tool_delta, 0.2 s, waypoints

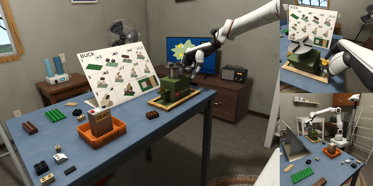R 223 301 934, -38 87 -30, -65 -2 76, 16, tips 21 40 177, 22 94 178, 9 61 99, -14 57 92, -30 55 84. Base. Camera 398, -3 37 93, 100 9 0

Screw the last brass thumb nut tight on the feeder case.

R500501502520502465501t500500500i500499500m500500502r500500502l501500500 B500500500
